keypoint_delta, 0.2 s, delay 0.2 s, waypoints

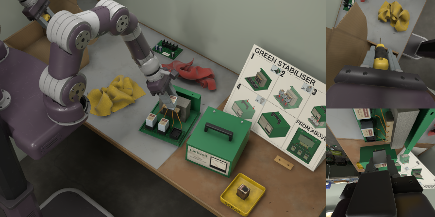R 29 1324 1179, 45 88 -16, 34 -1 94, 34. L -428 1213 1473, 50 86 -4, -43 21 -88, 33. Base. Camera 2313, 0 76 65, 100 0 0

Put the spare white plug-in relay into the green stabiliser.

R517554466498497497500497475 L501500500513493530485507472 B500501500
